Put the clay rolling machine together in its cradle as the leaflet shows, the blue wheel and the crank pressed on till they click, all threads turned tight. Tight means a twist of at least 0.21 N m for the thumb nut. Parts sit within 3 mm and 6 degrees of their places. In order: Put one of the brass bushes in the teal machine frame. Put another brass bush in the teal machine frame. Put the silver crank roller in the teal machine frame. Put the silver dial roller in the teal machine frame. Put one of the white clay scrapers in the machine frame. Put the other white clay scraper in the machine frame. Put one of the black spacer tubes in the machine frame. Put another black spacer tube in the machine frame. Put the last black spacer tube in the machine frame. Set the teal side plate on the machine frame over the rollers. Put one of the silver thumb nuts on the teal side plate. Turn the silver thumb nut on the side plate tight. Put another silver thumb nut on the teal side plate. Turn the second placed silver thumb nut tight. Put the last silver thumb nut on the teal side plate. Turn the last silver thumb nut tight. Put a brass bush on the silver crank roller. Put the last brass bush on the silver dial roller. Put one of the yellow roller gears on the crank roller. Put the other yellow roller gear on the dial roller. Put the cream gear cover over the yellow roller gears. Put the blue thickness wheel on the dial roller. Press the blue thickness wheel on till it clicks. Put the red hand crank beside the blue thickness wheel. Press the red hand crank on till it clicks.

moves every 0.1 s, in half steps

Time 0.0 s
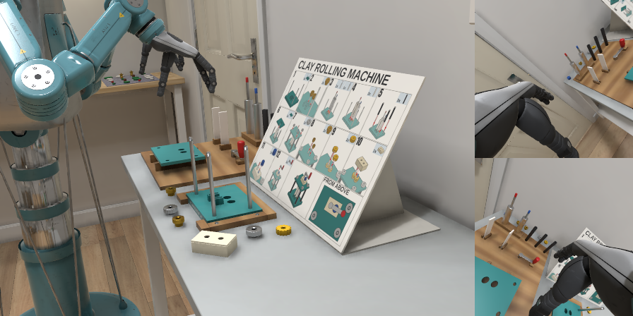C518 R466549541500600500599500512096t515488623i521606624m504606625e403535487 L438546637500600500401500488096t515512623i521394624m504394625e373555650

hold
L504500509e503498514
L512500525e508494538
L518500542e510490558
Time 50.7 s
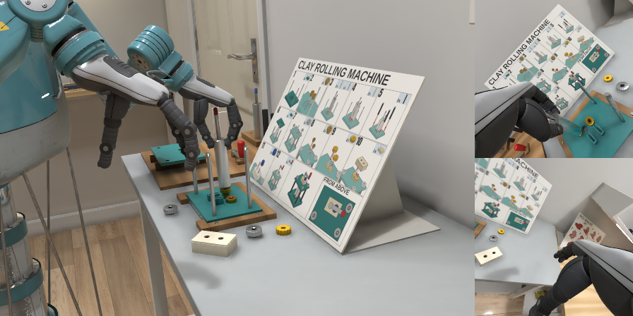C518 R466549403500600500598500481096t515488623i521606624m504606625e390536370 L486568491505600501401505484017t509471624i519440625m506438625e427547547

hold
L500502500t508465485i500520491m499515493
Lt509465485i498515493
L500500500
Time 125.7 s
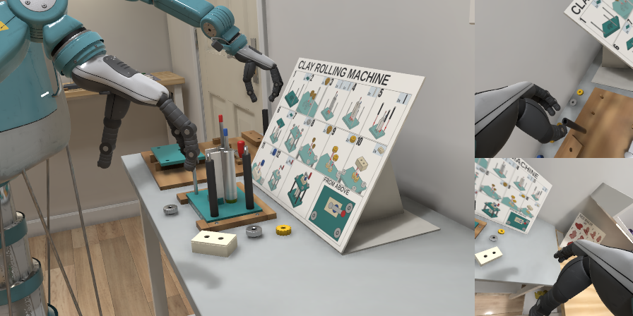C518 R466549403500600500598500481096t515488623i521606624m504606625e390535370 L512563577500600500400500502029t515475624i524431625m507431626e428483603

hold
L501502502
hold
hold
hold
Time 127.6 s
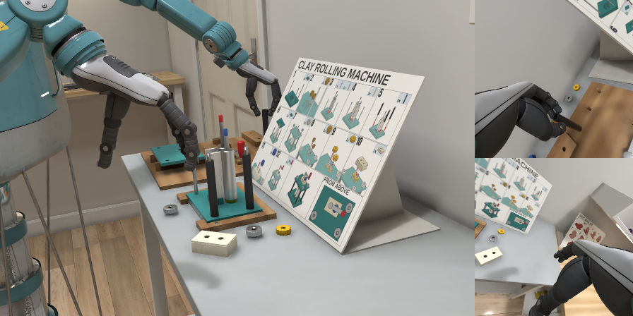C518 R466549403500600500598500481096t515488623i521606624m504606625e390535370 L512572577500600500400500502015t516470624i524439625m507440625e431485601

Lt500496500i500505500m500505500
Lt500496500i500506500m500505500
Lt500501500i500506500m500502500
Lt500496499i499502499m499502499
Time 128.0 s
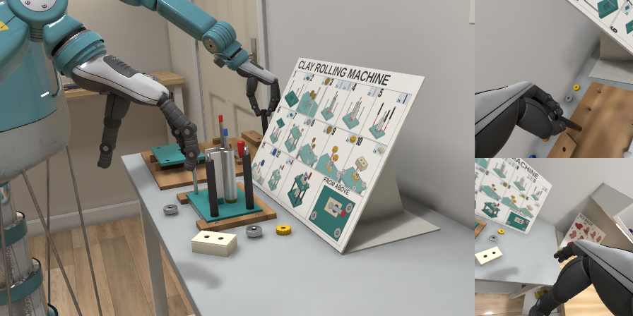C518 R466549403500600500598500481096t515488623i521606624m504606625e390535370 L512572577500600500400500502010t515469625i525444626m507444626e431485601

Lt501487496i498504497m499504497
Lt502481494i498506497m499506497
L500490500t501486496i499505498m500505498
L500468500i499506498m500506497
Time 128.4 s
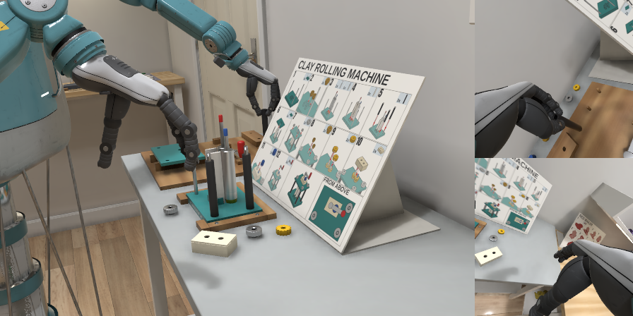C518 R466549403500600500598500481096t515488623i521606624m504606625e390535370 L512572577500600500400500502007t516466624i524443625m506444625e431485601

L499444496i498507498
L494424490
L484424470500494500500
L471442442500484500500
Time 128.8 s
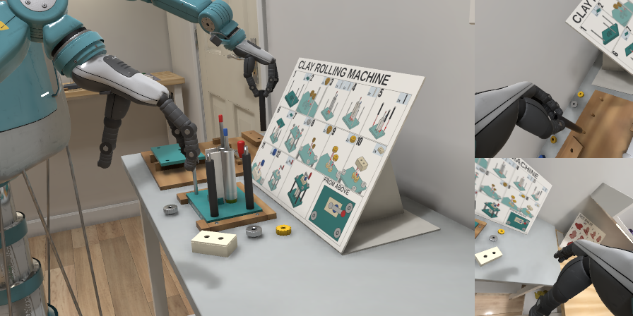C518 R466548403500600500598500481096t515488623i521606624m504606625e390535370 L511557574500600500400500500007t516466624i524444626m507444625e426482604

L461460421500478500500t501485495i498508497m499508497
L455470410500476500500t501483494i498509496m499508496e517490494
L451474407500476500500t501482494i498510496m499509496e532486483
L454474408500476500500e544488475
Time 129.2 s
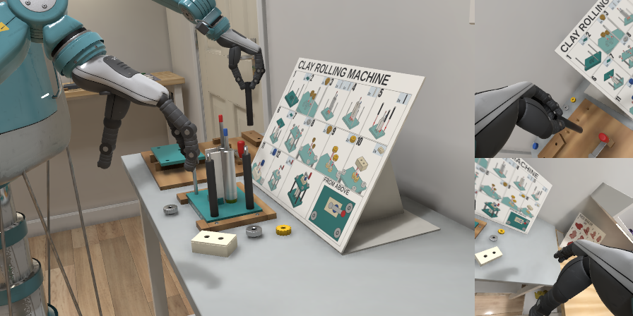C518 R466549403500600500598500481096t515488623i521606624m504606625e390536370 L501550555501600500401501483006t516466624i524444625m506445625e428480603

L453474407499476503500i498509497e552486469
L451476407499478503500e563482457
L451476407501478502500e572478442
L454474408500476500500
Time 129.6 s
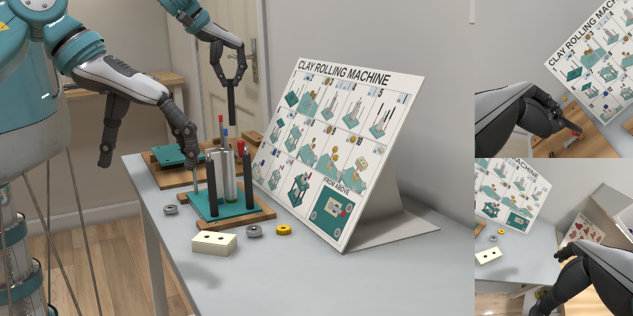C518 R466549403500600500598500481096t515488623i521606624m504606625e390536370 L491544535500600500406500467006t516466624i524444626m506445625e442477593

L454474408500476500500
L451476407501476502500
L451476407501476502500e569484396
L453474407498476501500e559472385
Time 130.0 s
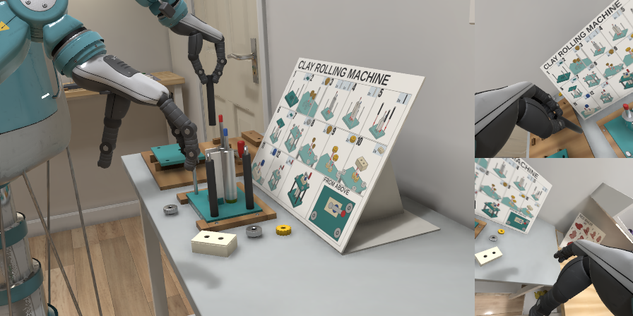C518 R466548403500600500598500481096t515488623i521606624m504606625e390535370 L480539515500600501413500450006t516466624i524444626m506445625e457474573

L455474410498478501500e546450381
L458478420500480500500t500483494e527436380
L467488438500484500500e513446405
L481506462501490502500e507482440
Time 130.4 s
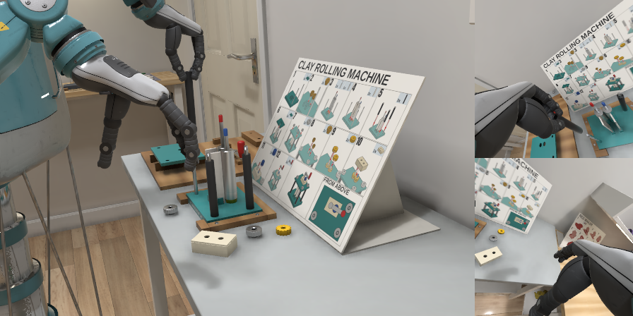C518 R466549403500600500598500481096t515488623i521606624m504606625e390536370 L471534498501600500421501438006t515466624i524444626m506444625e464462549

L492514484
hold
L500502500
hold
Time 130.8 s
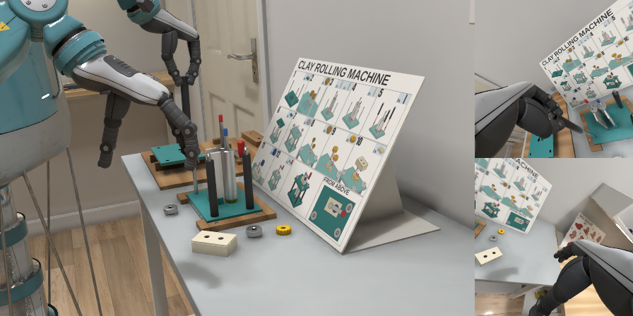C518 R466549403500600500598500481096t515488623i521606624m504606625e390536370 L470536496500600501423500437006t515466624i524444626m506444625e465463546

hold
hold
hold
L500504500499500498500
L500510500501500497500
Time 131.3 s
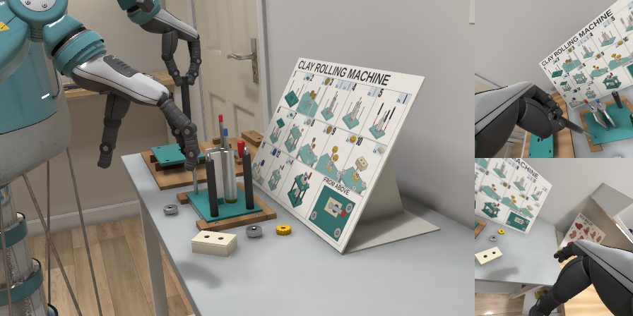C518 R466549403500600500598500481096t515488623i521606624m504606625e390536370 L470536496500600500423500437006t515466624i524444626m506444625e465463546

L500512500503500497500
L502510499
L502508499
L500508500
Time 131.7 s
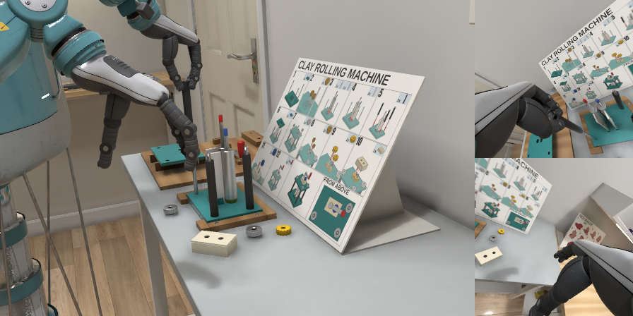C518 R466549403500600500598500481096t515488623i521606624m504606625e390536370 L471539496502600502423502437006t515466624i524444626m506444625e465465544

L500506500t499483494i498510496
L500506500
L500506500
L500506500
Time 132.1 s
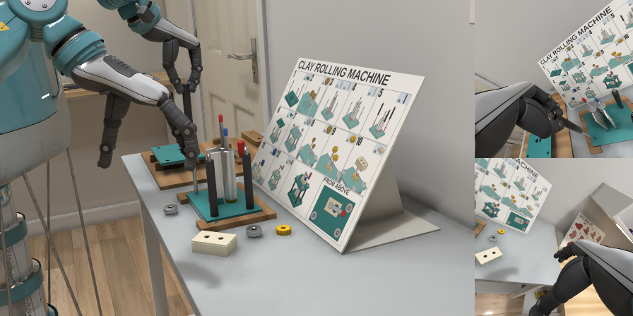C518 R466549403500600500598500481096t515488623i521606624m504606625e390536370 L471540496502600501423502437006t514465624i524445625m505444625e465466544

L500508500
L500508500
L500506500
L500504500
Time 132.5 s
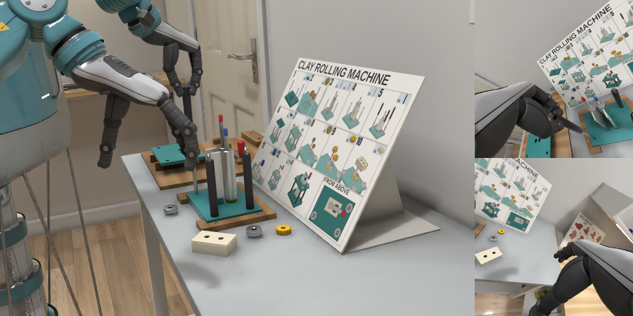C518 R466549403500600500598500481096t515488623i521606624m504606625e390536370 L471542496502600502423502437006t513465624i524445625m505444625e466467544

Lt503484494
hold
hold
L500518500
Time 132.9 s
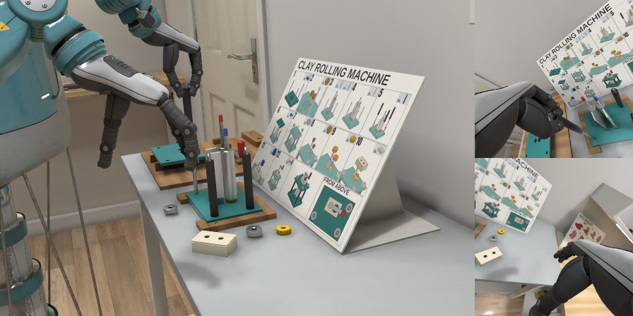C518 R466549403500600500598500481096t515488623i521606624m504606625e390536370 L471542496502600502423502437006t513465624i524445625m505444625e466467544

L500538500
L500554500
L500562500499500498500e505532481
L500566500e504536483
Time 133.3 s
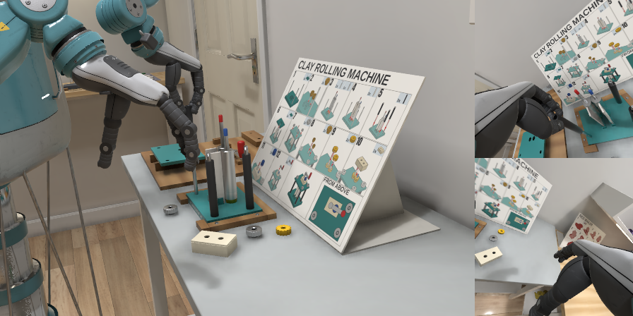C518 R466549403500600500598500481096t515488623i521606624m504606625e390536370 L471553496502600502423503437006t513465624i524445625m505444625e467473541

L500566500e503544486
L498562501500500500500e502542489
L500554500e501536487
L500538500
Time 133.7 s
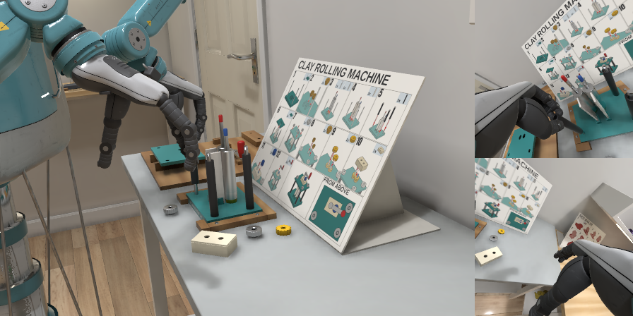C518 R466549403500600500598500481096t515488623i521606624m504606625e390536370 L471566496502600502423503437006t513466624i524445625m505444625e467482538

L500526500
L500518500t504483495m500510495
L500514500
hold
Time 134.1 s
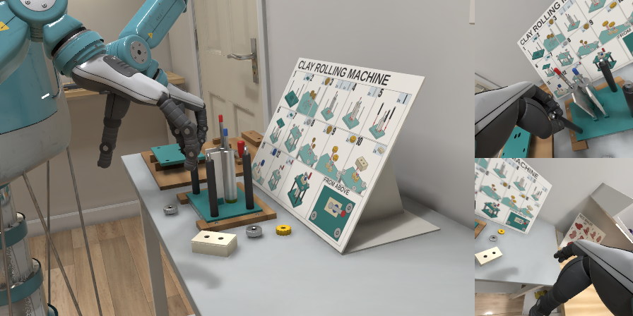C518 R466548403500600500598500481096t515488623i521606624m504606625e390536370 L471571496502600502423503437006t514466624i524445625m506444625e467485537

hold
hold
Lt501491497i499505498m500505498
Lt499500500i500501500m500501500
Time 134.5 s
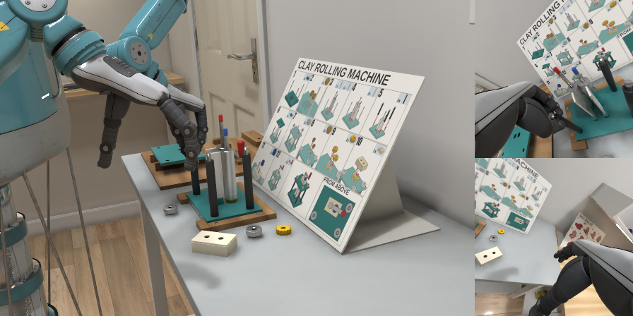C518 R466549403500600500598500481096t515488623i521606624m504606625e390536370 L471571496502600502423503437006t515466624i524445625m506444625e467485537

Lt500501500i500499500m500499500
Lt500501500i500498500m500498500
Lt500501500i500498500m500498500
Lt500502500i500497500m500497500
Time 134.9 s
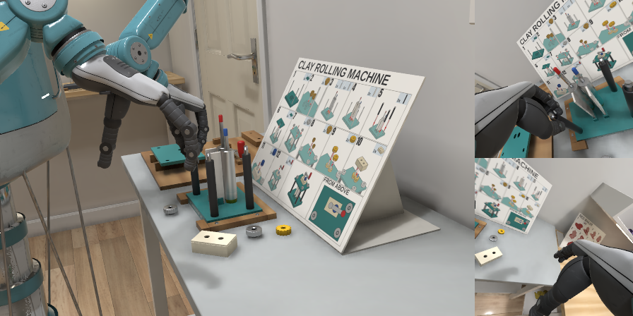C518 R466549403500600500598500481096t515488623i521606624m504606625e390536370 L471571496502600502423503437011t515469625i525442626m506442626e467485537

Lt500505500i499494500m500493500
Lt500503500
Lt501500500m500496500
hold
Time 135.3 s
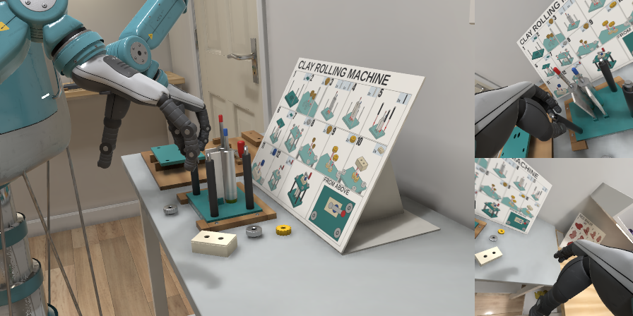C518 R466549403500600500598500481096t515488623i521606624m504606625e390536370 L471571496503600502423503437020t515472625i524437626m506435626e467485537

L500492500i500499500
L500476500
L500458500
L500442500
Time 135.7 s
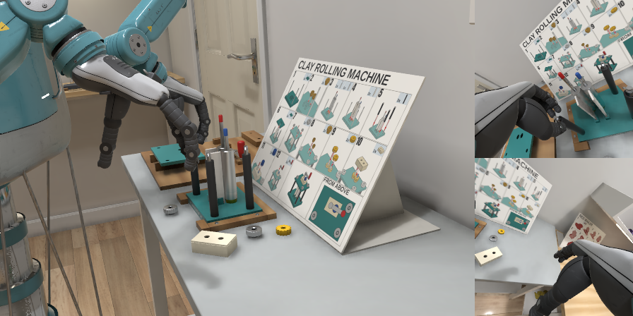C518 R466549403500600500598500481096t515488623i521606624m504606625e390536370 L471567496503600501423503437020t515471625i524436626m506435626e468482538

L500434500e498452511
L500434500e497448508
L500442500e496462512
L500458500e496476512
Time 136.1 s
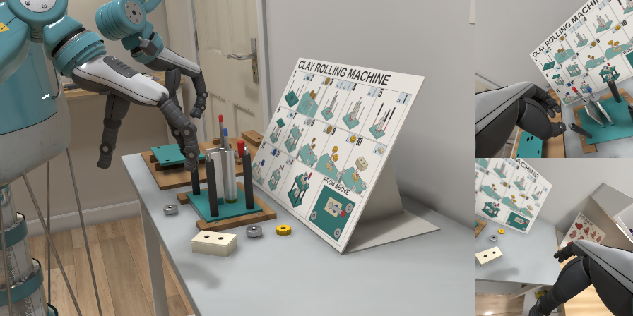C518 R466549403500600500598500481096t515488623i521606624m504606625e390536370 L471552496503600501423503437020t515471625i524436626m506435626e467473541

Re498498501 L502474499e498482505
L500490500
hold
hold
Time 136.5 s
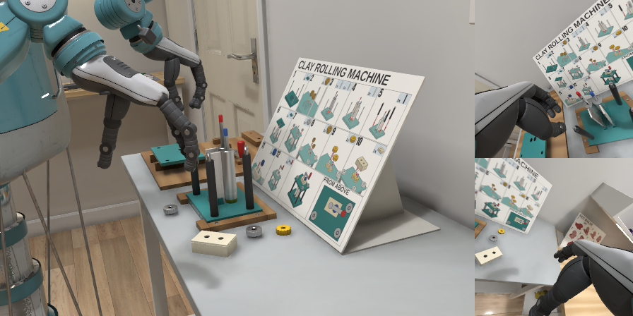C518 R466549403500600500598500481096t515488623i521606624m504606625e390536370 L471548496503600501423503437020t515470625i524436626m506435626e467470542

hold
B500500503
B498499513
B496498528
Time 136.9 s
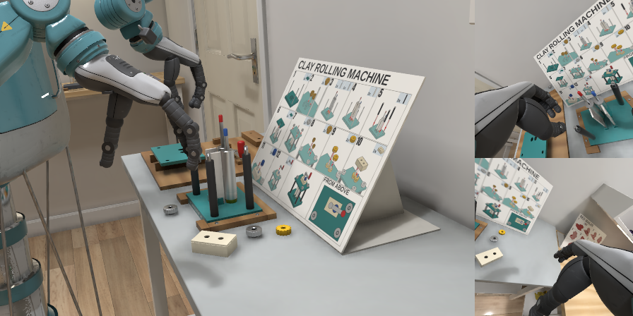C518 R466549404500600500598500482096t515488623i521606624m504606625e392536370 L471548497503600502423503436020t515470625i524436626m506435626e465470543

B495497541
B494496552
B493496561
B492495568
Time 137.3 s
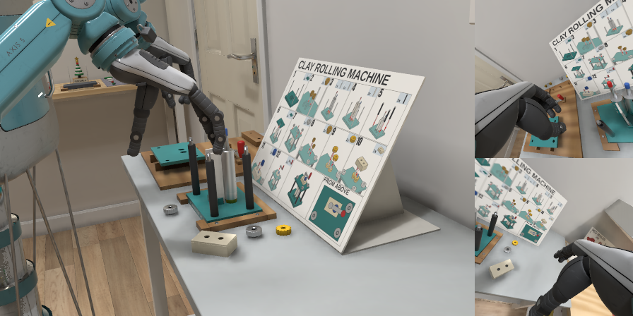C518 R475549419500600500600500498096t515488623i521606624m504606625e405536374 L463549512502600502435503424020t515471625i524436626m506435626e451470556

B492495571
B492495570
B492495567
B493495561
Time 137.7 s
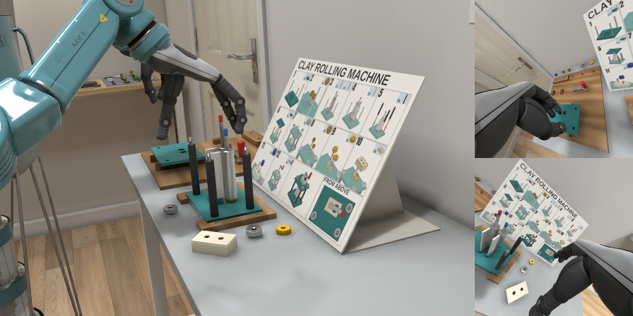C518 R481549442500600500598500520096t515488623i521606624m504606625e424536383 L450549530502600502453503412020t515470625i524436626m506435626e429470571

B494496552
B495497541
B497498529
B498499514
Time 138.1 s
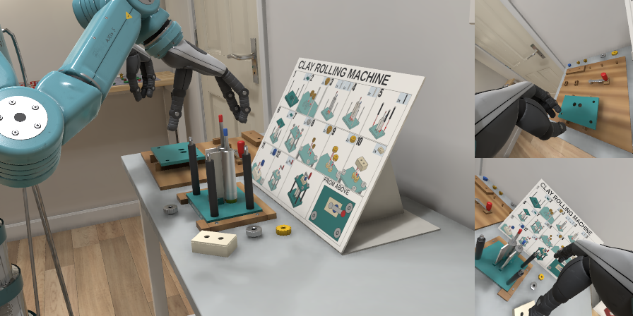C518 R483548456500600500594500533096t515488623i521606624m504606625e434536390 L440548539502600502465503406020t515470625i524436626m506435626e413470577

hold
hold
hold
hold
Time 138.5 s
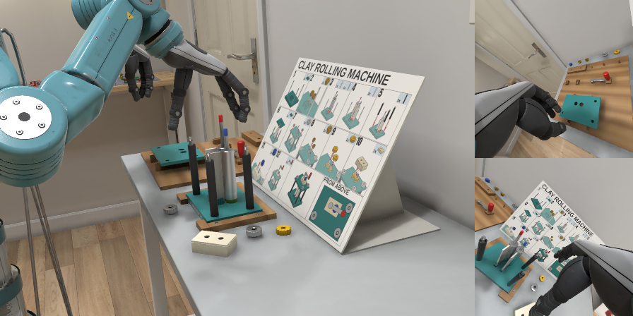C518 R483549457500600500594500534096t515488623i521606624m504606625e434536390 L440549540501600503465503406020t515471625i524436626m506435626e413470577

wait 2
Lt500502500i500497500m500501499
Lt499511502i499486503m499510492
Lt499526502i497472502m499521474
Lt500535499i494467498m500520459
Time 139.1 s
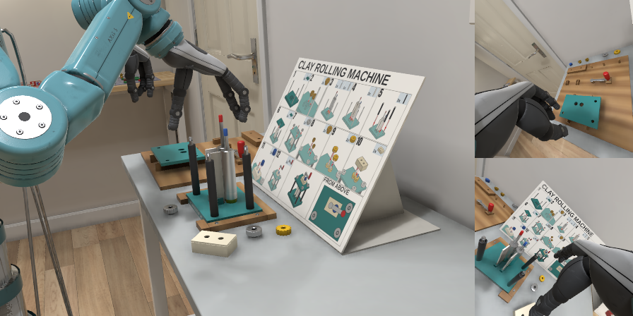C518 R483549457500600500594500534096t515488623i521606624m504606625e434536390 L440549540501600503465503406033t514482627i523420629m505448614e413470577

Lt501530496i495474495m501510464
Li495486496m501500478
Lm501498490
hold
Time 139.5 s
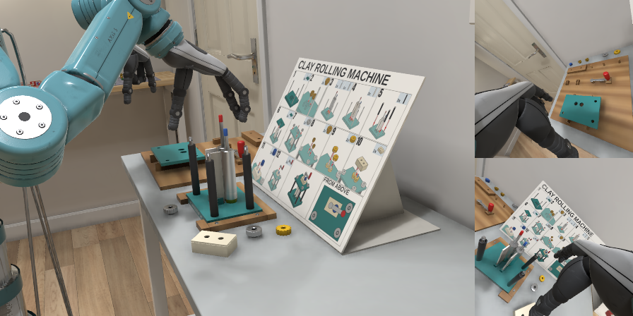C518 R483549457500600500594500534096t515488623i521606624m504606625e434536390 L440549540501600503465503406071t515511623i516394624m506457576e413470577

Lt500501500i499500500m500500498
hold
Rm500499500
Ri498500500m500485500
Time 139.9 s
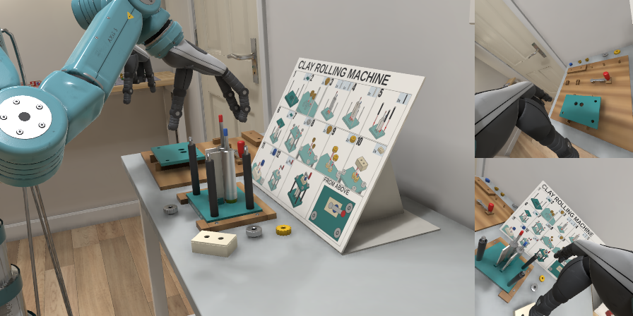C518 R483549457500600500594500534096t515488623i521606624m504605625e434536390 L440549540501600503465503406072t515513623i515394624m506457574e413470577

Ri496500500m500453485
Ri495500500m501446465
Rm502460454
Ri498500500m502483465
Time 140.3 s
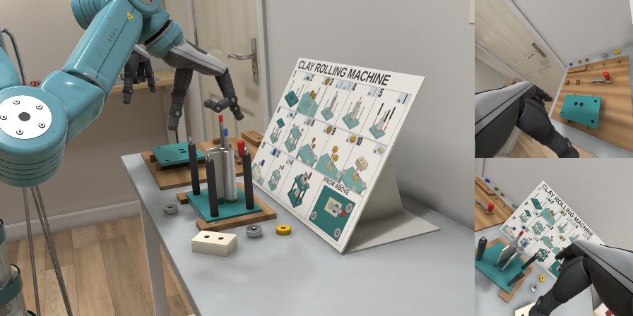C518 R483549457500600500594500534072t515488623i516604624m505546584e434536390 L440549540501600503465503406072t515512623i515394624m506457574e413470577

hold
hold
hold
R489504515505500502500t500505501i500495501 L500506511497506497500t500495502i500505502
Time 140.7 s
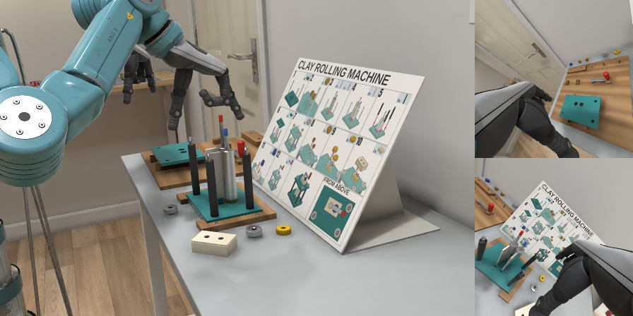C518 R482549457500600500594500533071t515488623i516605624m506543574e434536390 L440549540502600502465503406072t515512623i515394624m506457574e413470577

R474510533510500503500t500511501i500489501 L500512523493512494500t500489502i500511502
R461516554515500505500t500512501i500488501 L499518537488518490500t500489501i500511501
R451520568520502507500t500513500i500488500 L498524544485522489500t500488500i500512500e437522571
R444522577523502508500t500512500i500487500 L497528548484526487500t500490500i500511500e416540584
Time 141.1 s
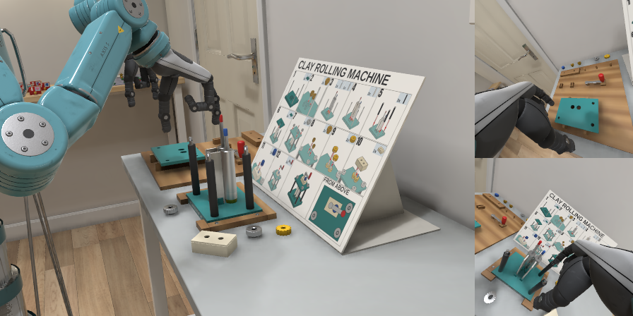C518 R473552470495599513594500533047t515504624i516589625m506543574e430541396 L440553547508599492452497413049t516498625i515410625m506457574e404473588

R441524581524500508500t500512500i500487500 L499530552483526485500t500489500i500512500e399548584
R447524585524500508500t500513500i500487500 L497528555483526483500t500488500i500512500e388538575
R455524588524502508500t500511500i500488500 L497528555483528483500t500490500i500511500e382534561
R462526592524502508500t500509500i500495500 L499530554483528483500t500491500i500511500e379532549
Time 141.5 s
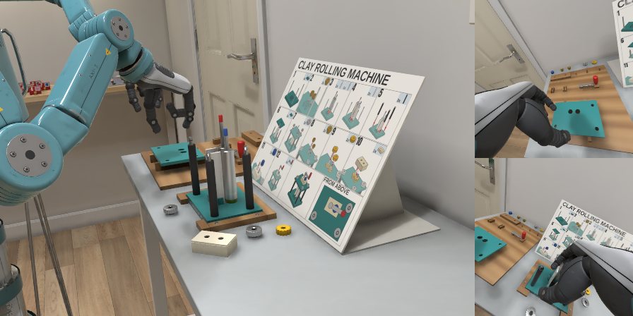C518 R463557487490595528595500532027t515517624i516574625m506543574e423548406 L440558557516597479436494423031t516486625i515423626m506457574e381481604

R470526595524500508500t500508500i500496500 L500530556483528483500t500491500i500505500e383524536
R480526598525500510500t500502499i500495499 L500530556481528484500t500502500e395524521
R487526599527502509500t501516496i502480495m500500498e486510548 L500530556482528486500t500496499i500508499m500500499e411520513
R493528599526502507500t500500499i499500500m500501500e513496534 L500530556483528485500t500498500i500503500m500499500
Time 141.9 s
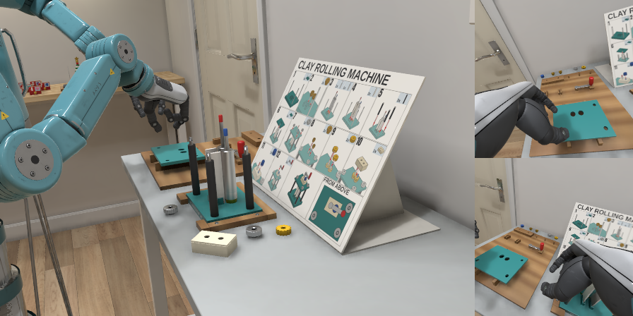C518 R458563512484586548595500531007t516529623i517560623m506543573e418552417 L440566570520590461419493442020t516480624i515432625m506457574e358486610

R499534597526502507500t501514497i501490497m500500499e533488524 L501530553483528483500t500495500m500500501
R501550585524500508500t500495502i499509502m500500501e522490524 L502530551481526484500t500495499i500503499m500500501
R501566570520500507500e497500527 L503528546481526484500t500498500i500499500
R503576546t499492502i499508502e483506524 L502526540483528483500
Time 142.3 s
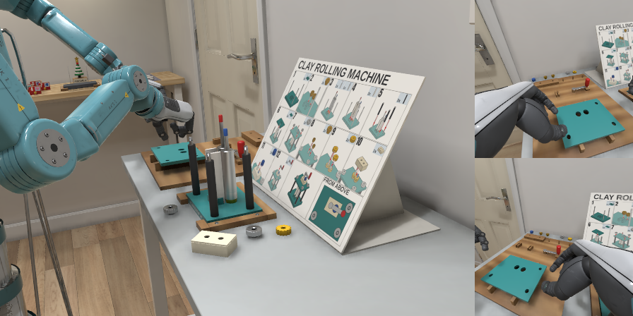C518 R457574530480577560595500531014t516527624i516568625m506543574e421551423 L440572580521581446408497460016t516476624i516432625m506457575e352488610

R501580525e481508518 L501532532483526485500
R502568510e484506508 L500548528490516491500
R503550501e488504502 L500564523
R501526497e494502500 L501560515
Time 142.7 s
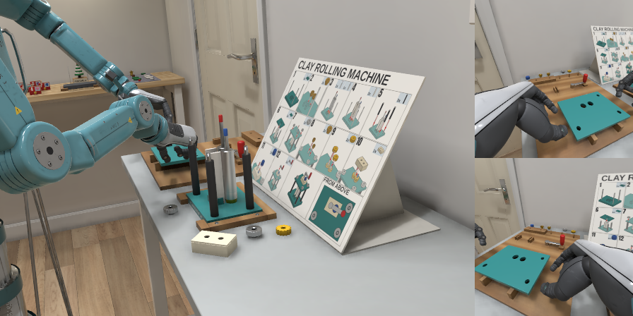C518 R457587532480577561595500531016t515525624i515569625m506543574e418552426 L440583586519577439405500470017t516476625i516431625m506457575e357495608

Re497500499 L500544506
L501522502
R500500500
L500500500
hold
